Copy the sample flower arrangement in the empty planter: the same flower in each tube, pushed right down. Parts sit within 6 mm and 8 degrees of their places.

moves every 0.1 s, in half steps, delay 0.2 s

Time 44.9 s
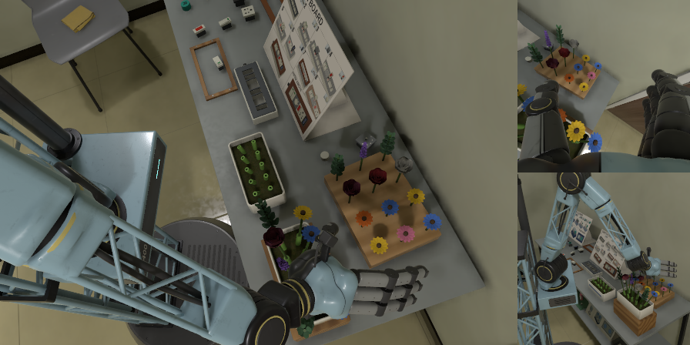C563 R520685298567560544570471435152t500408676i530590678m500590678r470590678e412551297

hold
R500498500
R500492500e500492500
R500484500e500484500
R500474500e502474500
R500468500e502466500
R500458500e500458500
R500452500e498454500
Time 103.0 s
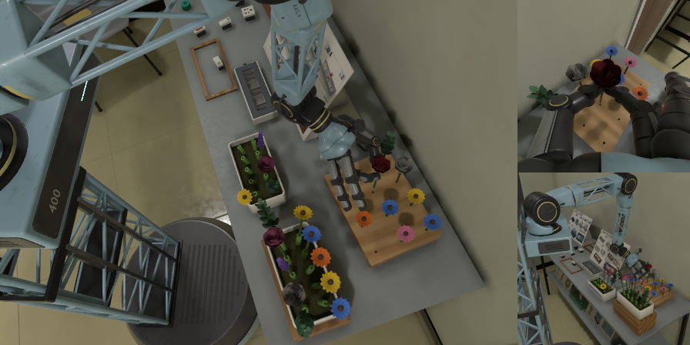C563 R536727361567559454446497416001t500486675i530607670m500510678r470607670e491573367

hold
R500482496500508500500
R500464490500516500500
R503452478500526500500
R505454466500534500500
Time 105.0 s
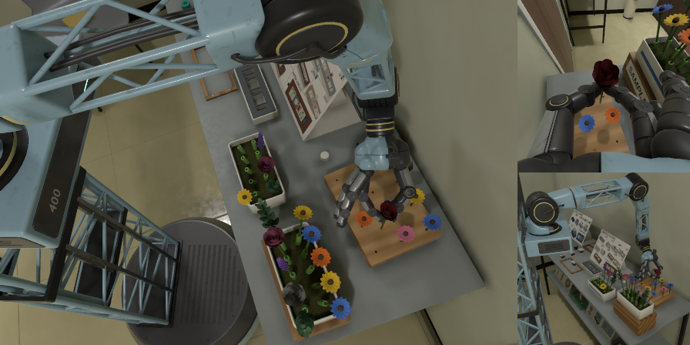C563 R536719329500559419400497497000t500486675i530601673m500509677r470601673e498578342

R497522466500516498500
R495514480500510500500
R498506492
hold
hold
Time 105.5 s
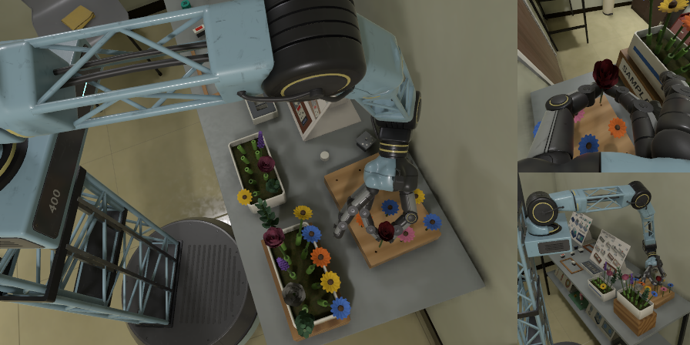C563 R535725320486559420401497515000t500486675i530601673m500509677r470601673e500586336

Rt500505498i500499501m500495498r500499501
R500508500
R498524500
R496536498
R494538498
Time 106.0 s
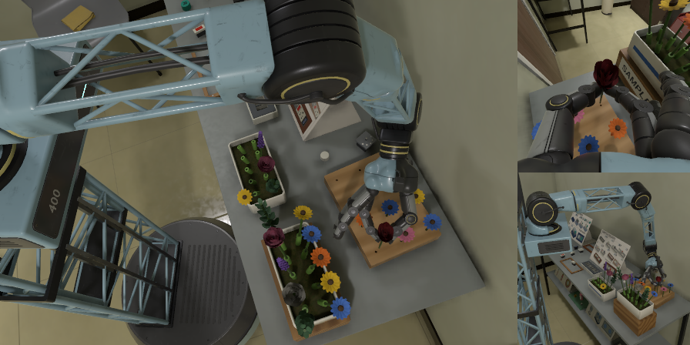C563 R535727320485559420401497516000t500486675i530600674m500509677r470600674e500587336

R496530500
R498526500
R500522500502498498500
R500520500
R500514500
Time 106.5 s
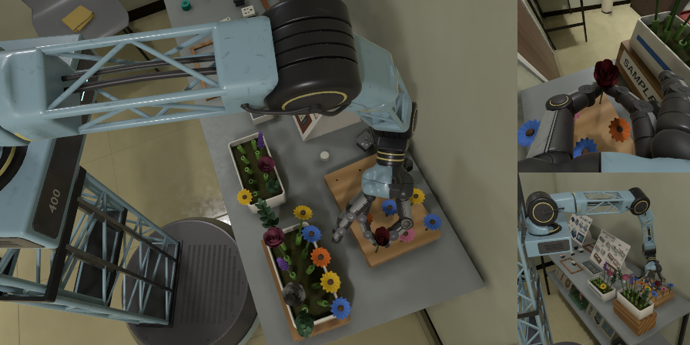C563 R535735320486559420401497516000t500486675i530600674m500509677r470600674e499595337

hold
hold
hold
hold
R500510500
R500520500
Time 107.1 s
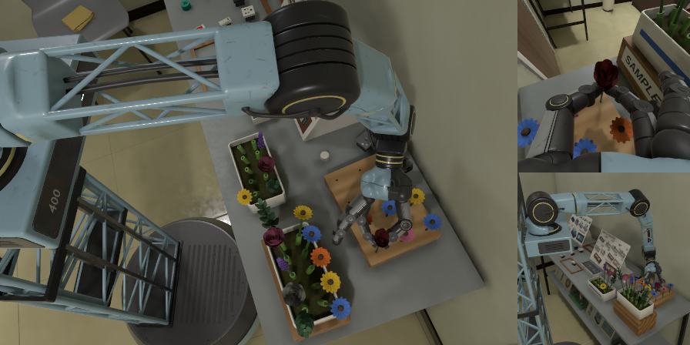C563 R535737320486559421401497515000t500486675i530600674m500509677r470600674e499597337

R498528500
R498526500
R498526500
R500522500500500500500t500503499m500496499
Rt500501500m500499500
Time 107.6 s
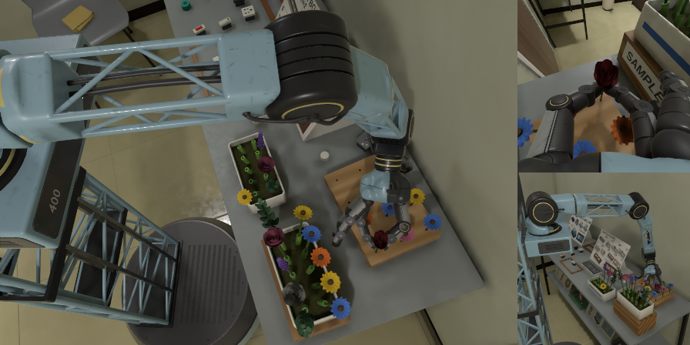C563 R534742320486559421401497515000t500486675i530600674m500509677r470600674e498601338

Rt500499500m500500499
Rm500501500
Rt500499500
Rt500499500m500501500
Rt500496500m500503500
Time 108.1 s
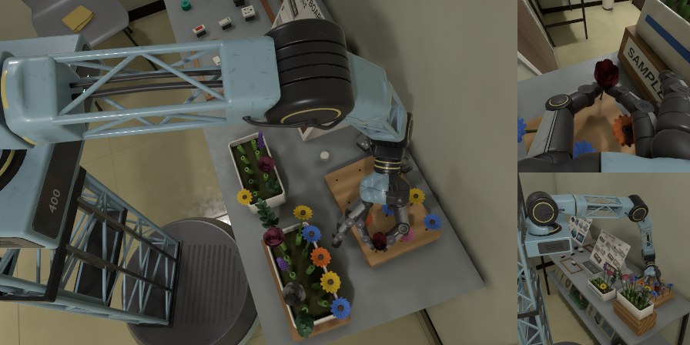C563 R534745320486559421401497515002t500485675i530600674m500511678r470600674e498604338

Rm500503500
Ri500503498m500503500r500503498
Rt500499500i500514492m500503500r500514492
R502494510i500516490m500503500r500516490
R505488526i500516489r500516489
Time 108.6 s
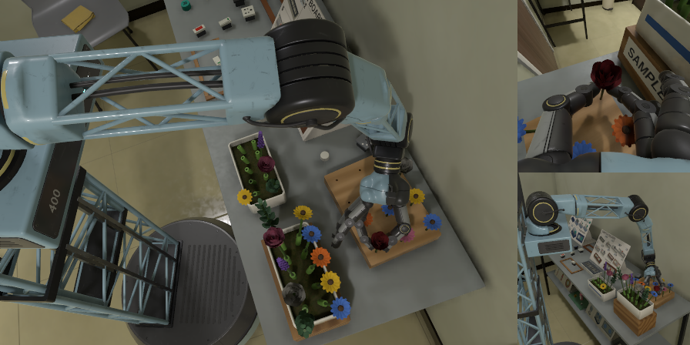C563 R534745320486559421401497515009t500482675i530602673m500514678r470602673e498604338

R509478542i500511491r500511491
R509470548t500499500i500508493r500508493
R509456548i500505496r500505496
R507444546i500503497r500503497
R507440538
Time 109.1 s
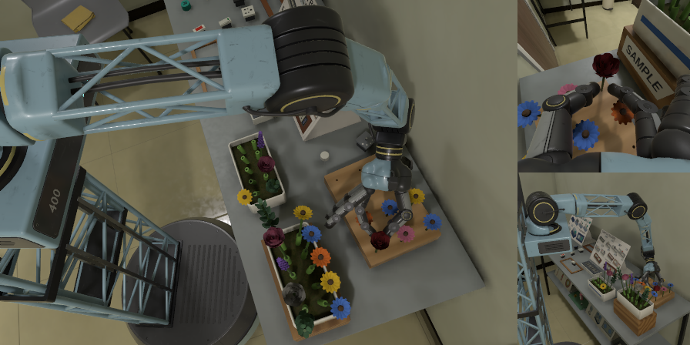C563 R536740328486559421401497515012t500481675i530622659m500517678r470622659e498602341

R505446530
R501466526500494500500
R497488530500486502500r500503497
R493502536498476502500r500503497
R491504540498466500500r500503497
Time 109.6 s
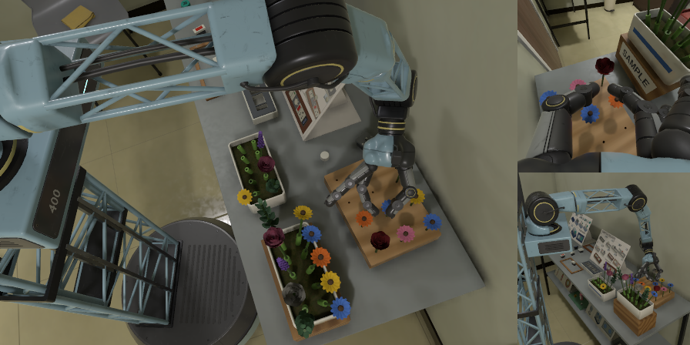C563 R537728337489560421401497512013t500481675i530624657m500517678r470619662e498592345

R489506540500462500500r500503497
R489506538500460500500r500503497
R493510536500460500500
R495512536500458500500r500505496
R497516536500460500500r500506495e485488548
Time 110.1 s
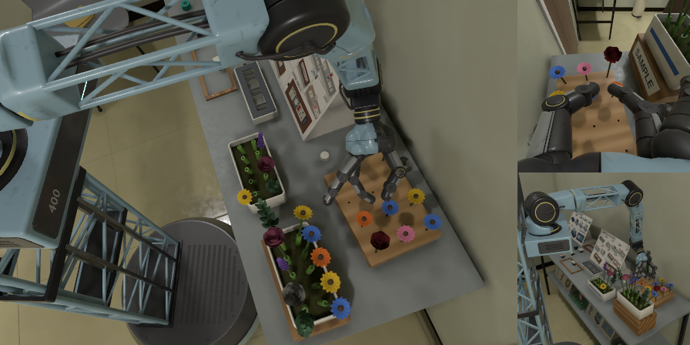C563 R535729347512559420402497482013t500481675i530624657m500517678r470616665e496588355

R499518534500464500500
R501520530500470500500r500505496
R503520526500476500500r500505496
R502512516500486500500r500505496
Rr500503497
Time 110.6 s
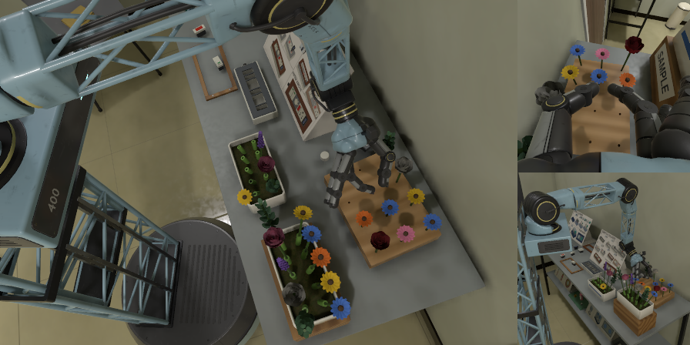C563 R536734355536559427412497453013t500481675i530624657m500517678r470620661e493586365

hold
hold
R504520496r500501499
R506540492
R508558486
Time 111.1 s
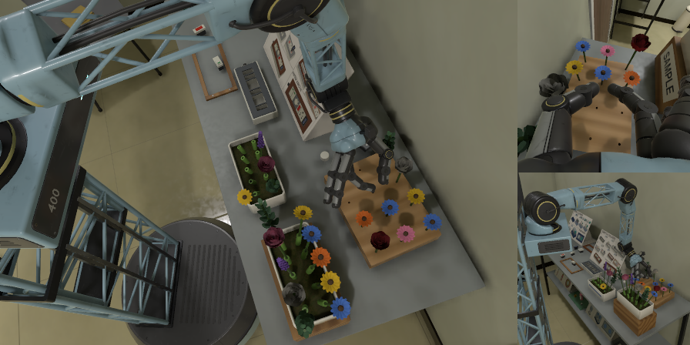C563 R536736357539559429414497450013t500481675i530624657m500517678r470624657e492588367

R512558484500498500500
R513554474
R515542468
R519524461
R521510463t500501500m500499500
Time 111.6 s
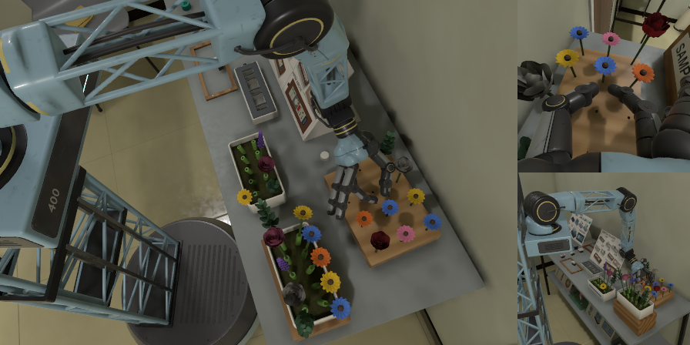C563 R539748352539558429414496450013t500481675i530624657m500517678r470624657e492599366

R517500466t500504500m500496500
R513498474
R508498484t500504500m500496500
Rt500504500m500496500
Rt500504500m500496500
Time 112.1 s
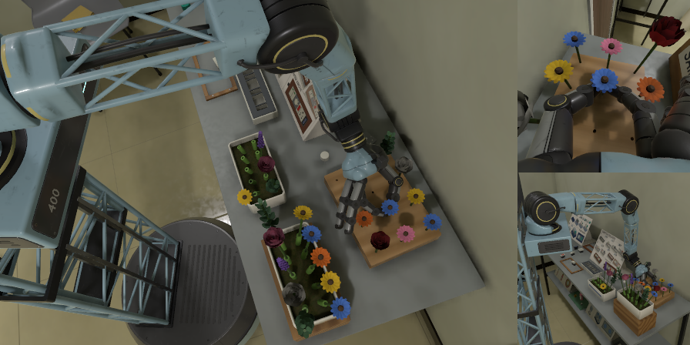C563 R543751344539559429414496449006t500484675i530624657m500514678r470624657e493602361

Rt500501500m500499500
Rt500501499i500499501m500496498r500499501
R500488500t500503498i500496504m500493496r500493506
R500470500i500493506m500493497
R502450500t500504499i500492506r500492506
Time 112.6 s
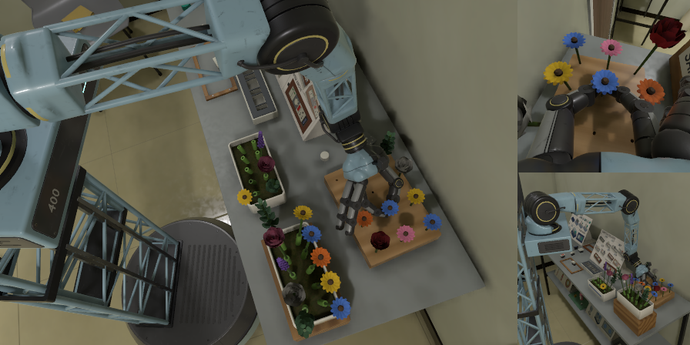C563 R543751344539559429414496449002t500486676i530624657m500511678r470624658e493601361

R500436500i500492506r500492506
R500430500i500492506r500492506
R500430500i500492505r500492505
R500448500i500492505r500492505
R500472500i500492505r500493504
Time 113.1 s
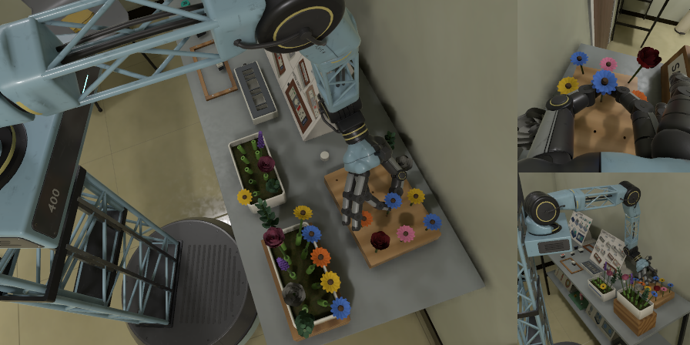C563 R543737344540559429414497449001t500486675i530612667m500510677r470611667e495589360

Ri500494504r500493504
Ri500494503
hold
R498500504
R489496522
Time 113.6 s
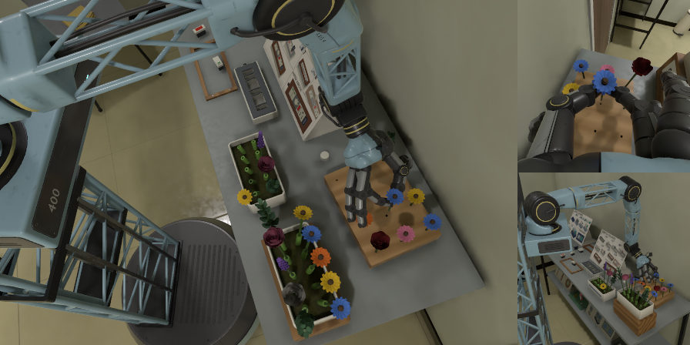C563 R543731344539559429414496449001t500486675i530601673m500510677r470601673e495582359

R475490545502500498500
R458480569502500496500
R444472582502500496500
R432462584504500496500
R424454576506500494500
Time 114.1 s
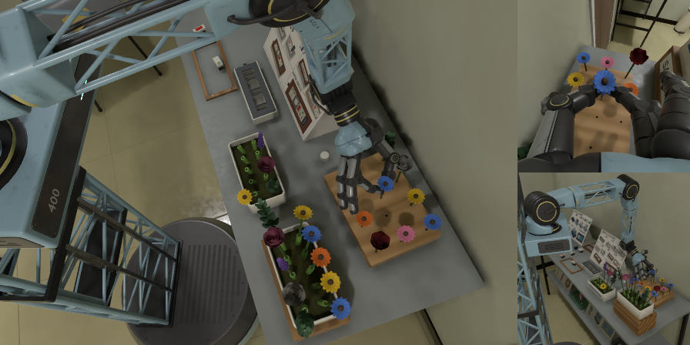C563 R537729354540559430414498449001t500486675i530600673m500510677r470601674e493581363

R418446562506500494500
R411438550504500494500
R409432535506500492500
R405432521506500492500
R404430505506502494500
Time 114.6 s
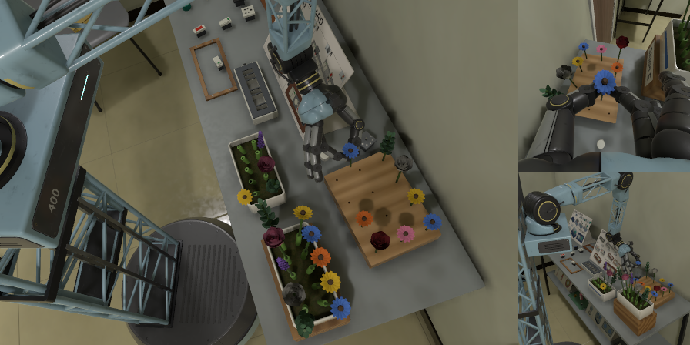C563 R517716371544560433415505448001t500486675i530600673m500510677r470601674e488568374

R402432493506502494500
R401438479506500494500
R397446467506500494500
R395454459506502494500
R395466455506502492500
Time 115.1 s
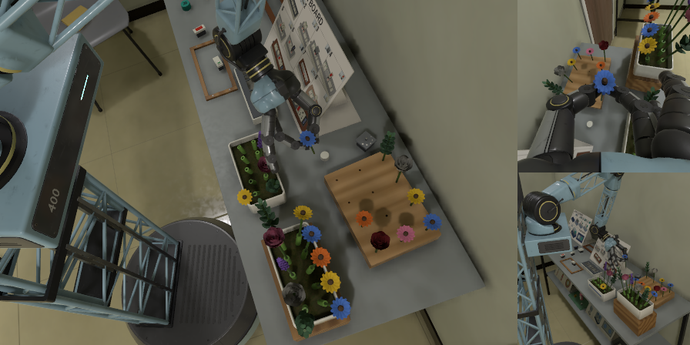C563 R493700370549561438416515448000t500486675i530600673m500510677r470601674e482551378

R395488451506500494500
R393512453506500494500
R399540461506502494500
R407564474506502494500t500504498r500499500
R422584492506500496500
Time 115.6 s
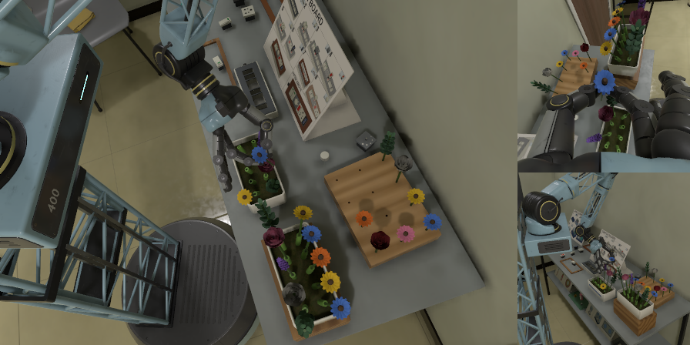C563 R464697358554562443418524449000t500486675i530600673m500510677r470601674e478551385

R434596506506500496500
R450598515506500498500
R461596523504500498500
R475576523504498498500
R484556518
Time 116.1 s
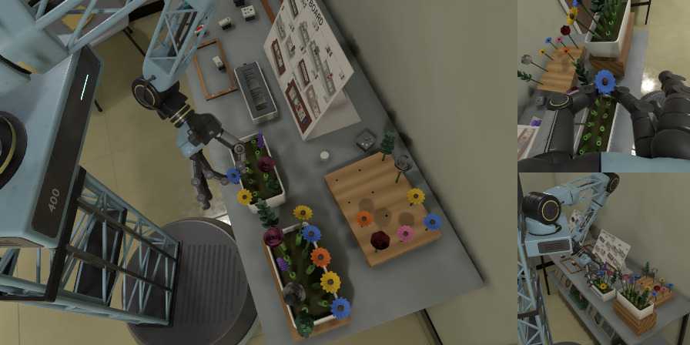C563 R450718359556563446419530450000t500487675i530600673m500510677r470600674e475576397

R494528510
hold
hold
hold
R498510510
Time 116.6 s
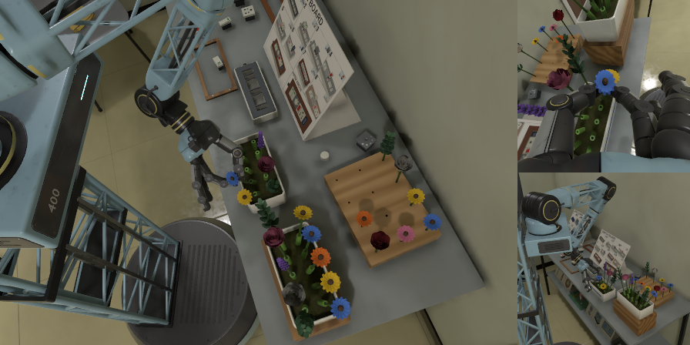C563 R447728362557563447419531450000t500487675i530600673m500510677r470600674e472589402

R496518518502502502500
R496524518
R498522514
R500522508
R502518506
